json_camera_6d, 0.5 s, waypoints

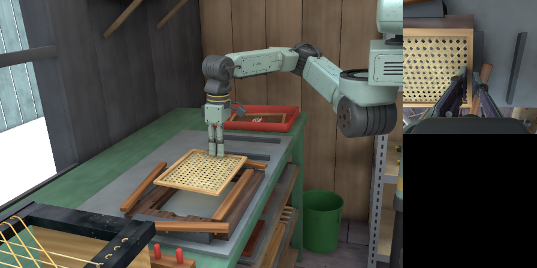R 50 46 1129, 1 94 33, 39 -31 86, 11. Base. Camera 505, -8 -94 -32
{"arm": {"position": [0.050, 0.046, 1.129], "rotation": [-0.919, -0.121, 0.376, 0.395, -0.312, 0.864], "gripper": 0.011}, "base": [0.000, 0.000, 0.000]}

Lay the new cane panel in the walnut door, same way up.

{"arm": {"position": [0.033, 0.082, 1.098], "rotation": [-0.919, -0.134, 0.372, 0.395, -0.304, 0.867], "gripper": 0.000}, "base": [0.000, 0.000, 0.000]}
